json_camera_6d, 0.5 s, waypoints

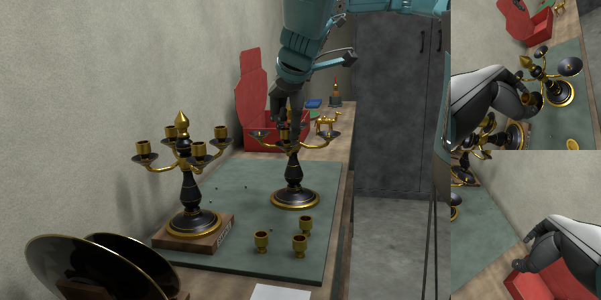R 207 -208 1097, 8 95 29, -100 8 3, 28, tips 15 17 124, 15 76 125, 6 44 74. L 127 -36 777, 8 95 29, 33 25 -91, 18, tips 15 -25 124, 15 -70 125, 7 -44 71. Camera 408, -8 -95 -30
{"right": {"position": [0.207, -0.208, 1.097], "rotation": [-0.008, 0.297, -0.955, -0.996, 0.079, 0.032], "gripper": 0.028, "thumb": [0.015, 0.017, 0.124], "index": [0.015, 0.076, 0.125], "middle": [0.006, 0.044, 0.074]}, "left": {"position": [0.127, -0.036, 0.777], "rotation": [0.939, -0.171, 0.297, 0.333, 0.248, -0.910], "gripper": 0.018, "thumb": [0.015, -0.025, 0.124], "index": [0.015, -0.070, 0.125], "middle": [0.007, -0.044, 0.071]}}

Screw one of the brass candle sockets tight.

{"right": {"position": [0.208, -0.209, 1.097], "rotation": [-0.008, 0.297, -0.955, -0.996, 0.079, 0.032], "gripper": 0.028, "thumb": [0.015, 0.017, 0.124], "index": [0.015, 0.077, 0.125], "middle": [0.006, 0.044, 0.073]}, "left": {"position": [0.126, -0.037, 0.777], "rotation": [0.244, -0.307, 0.920, 0.966, -0.006, -0.258], "gripper": 0.018, "thumb": [0.015, -0.025, 0.124], "index": [0.015, -0.070, 0.125], "middle": [0.007, -0.044, 0.074]}}
